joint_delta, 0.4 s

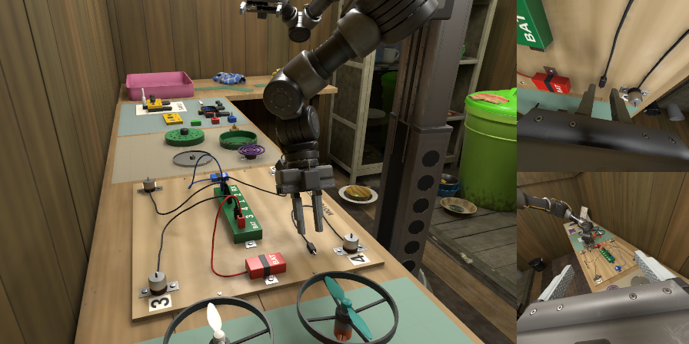R joints 21 48 -5 133 -60 11 -113, 424 -163 441, 25 94 -25, 97 -24 7, 110. L joints 59 49 -102 77 -67 -34 -141, 423 536 46, -5 45 -89, -99 -11 0, 27. Torso joints 928. Base. Camera 611 1132 449, -13 -90 -41, -99 14 0

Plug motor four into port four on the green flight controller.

R500500500501500499501500 L494497497486516502488500 B500500500
